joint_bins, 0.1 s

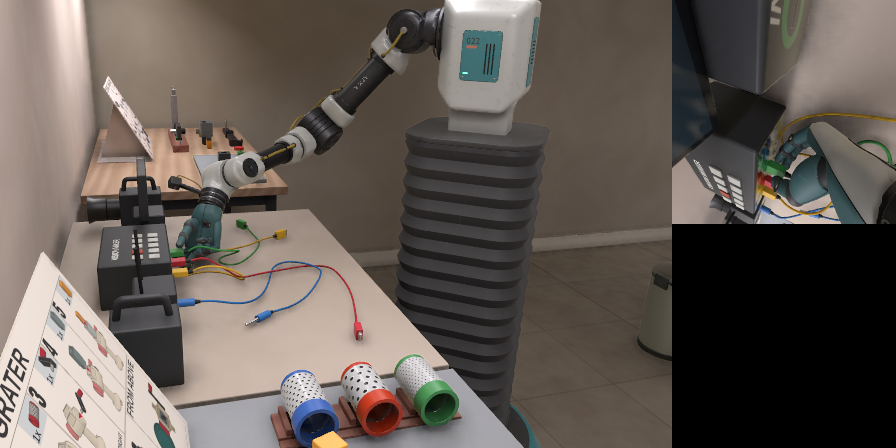R joints 4 40 78 64 -37 144, 532 -491 48, 97 23 -3, -1 -8 -100, 15, tips 14 30 124, 23 61 125, 8 58 124, -10 43 56, -22 42 51. Torso joints 417. Base. Camera 1486 230 503, -88 -35 -32, -38 92 4

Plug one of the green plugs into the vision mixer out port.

125 129 133 120 125 135 76 128 128 128 129 127 128 128 130 128 128 129 131 127 129 127 128 128 128 128
